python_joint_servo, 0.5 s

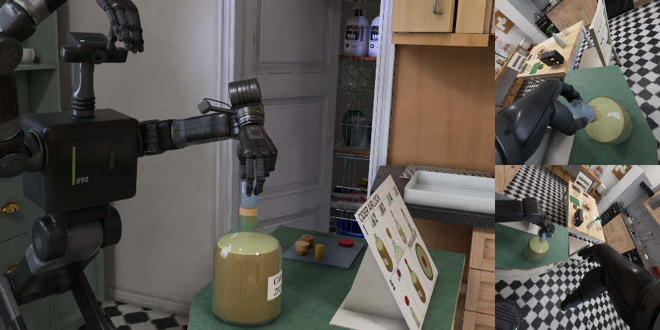R joints 154 17 -76 69 -77 115 -123, 364 -66 600, 0 0 -100, 100 0 0, 96, tips 15 -12 123, 21 106 124, 4 106 125, -13 107 122, -28 104 102. L joints 110 25 -79 71 83 -76 21, 627 86 301, -1 1 -100, -89 45 1, 31, tips 16 -22 124, 23 -68 125, 5 -67 125, -10 -43 56, -22 -42 51. Torso joints 223. Base. Camera 1549 -791 627, -71 67 -21, 68 73 2
right.servo_j([2.691, 0.295, -1.331, 1.198, -1.346, 2.008, -2.146])
right.gripper.move(0.096)
right.move_thumb(0.015, -0.012, 0.123)
right.move_index(0.021, 0.106, 0.124)
right.move_middle(0.004, 0.106, 0.125)
right.move_ring(-0.013, 0.107, 0.122)
right.move_little(-0.028, 0.104, 0.102)
left.servo_j([1.915, 0.436, -1.373, 1.237, 1.455, -1.324, 0.364])
left.gripper.move(0.031)
left.move_thumb(0.016, -0.022, 0.124)
left.move_index(0.023, -0.068, 0.125)
left.move_middle(0.005, -0.067, 0.125)
left.move_ring(-0.010, -0.043, 0.056)
left.move_little(-0.022, -0.042, 0.051)
torso.move(0.223)
base.move(0.000, 0.000, 0.000)

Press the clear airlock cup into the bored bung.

right.servo_j([2.689, 0.297, -1.331, 1.203, -1.345, 2.007, -2.142])
left.servo_j([1.926, 0.442, -1.400, 1.244, 1.468, -1.304, 0.372])
left.gripper.move(0.036)
left.move_thumb(0.016, -0.019, 0.125)
left.move_index(0.023, -0.071, 0.126)
left.move_middle(0.005, -0.070, 0.125)
left.move_ring(-0.010, -0.042, 0.056)
left.move_little(-0.021, -0.042, 0.051)
